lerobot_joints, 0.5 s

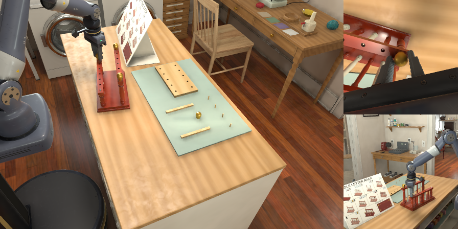R joints -38 42 79 0 58 -164, 448 306 135, 0 -1 -100, -38 93 -1, 31. Torso joints 575. Base. Camera 288 -871 891, 31 63 -71, 91 -40 4
{"j1.pos": -38.3, "j2.pos": 42.2, "j3.pos": 79.5, "j4.pos": -0.5, "j5.pos": 58.3, "j6.pos": -163.6, "grip.pos": 28, "t1.pos": 575.3, "forward.pos": 0.0, "left.pos": 0.0, "turn_left.pos": 0.0}

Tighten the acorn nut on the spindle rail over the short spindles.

{"j1.pos": -38.3, "j2.pos": 42.3, "j3.pos": 79.3, "j4.pos": -0.5, "j5.pos": 58.5, "j6.pos": -162.6, "grip.pos": 0, "t1.pos": 575.3, "forward.pos": 0.0, "left.pos": 0.1, "turn_left.pos": 0.0}
